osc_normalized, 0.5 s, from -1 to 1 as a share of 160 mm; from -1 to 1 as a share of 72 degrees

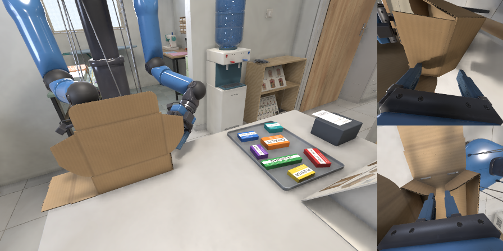R 452 -79 852, 1 0 -100, -100 1 -1, 25. L 474 137 871, 44 -71 -55, 0 62 -79, 87. Base. Camera 990 6 1234, -80 32 -51, 40 91 -5

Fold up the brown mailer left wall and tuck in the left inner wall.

[-0.002, -0.001, -0.001, 0.000, 0.002, -0.004, 0.46, -0.006, -0.157, -0.074, 0.381, -0.030, 0.018, -0.22, 0.000, 0.000, 0.000]
